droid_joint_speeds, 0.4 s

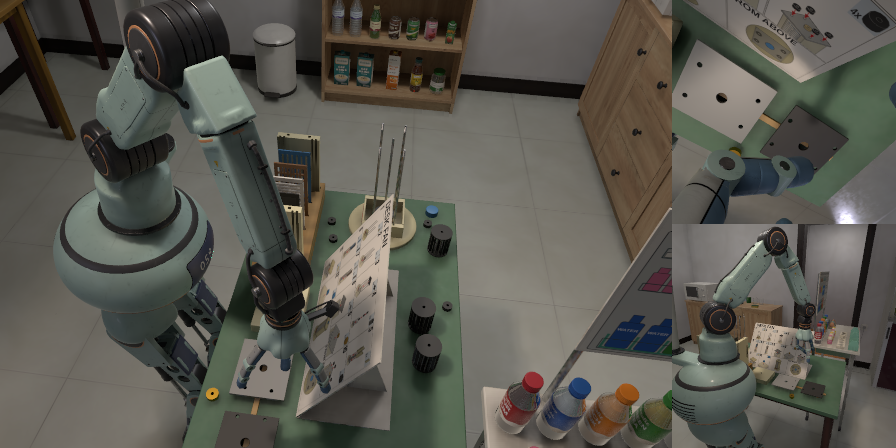R joints 36 32 118 5 27 44, 340 -261 184, -1 -1 -100, 9 -100 0, 107, tips 0 14 131, 74 43 145, -74 43 145. Torso joints 315. Base. Camera 475 -725 1041, -8 69 -72, 99 14 3

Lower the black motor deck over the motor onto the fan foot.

[0.18, 0.38, -0.35, -0.31, 0.05, 1.67, 0.25, 0.000, 0.000, 0.000, 0.000, 0.000, 0.000, 0.000, 0.000, 0.000, 0.000, 0.000, 0.000, 0.000]
